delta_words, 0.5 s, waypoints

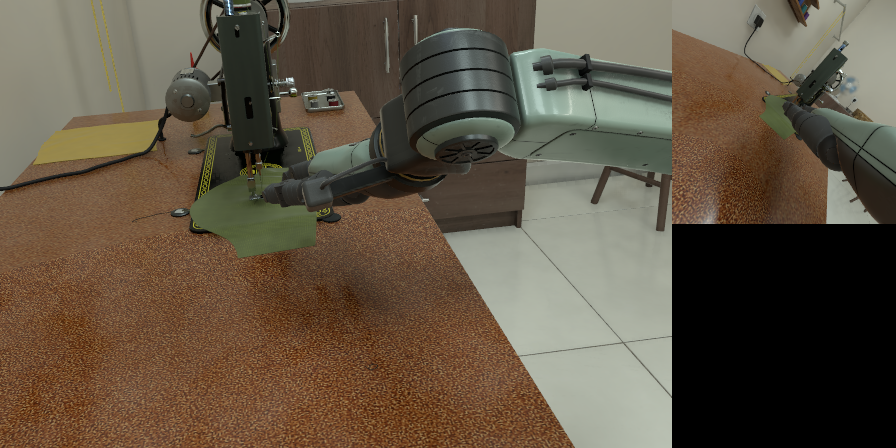R -9 307 576, -7 97 22, -40 -22 89, 34, tips 68 124 89, 35 172 115, 6 183 122, -23 173 117. Camera 1091, -3 42 91, 100 7 0

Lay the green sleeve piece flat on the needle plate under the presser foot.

R right 64 up 36 near 11 tipaway 3 ccw 9 tipleft 1 close 1t500500500i500499501m500500500
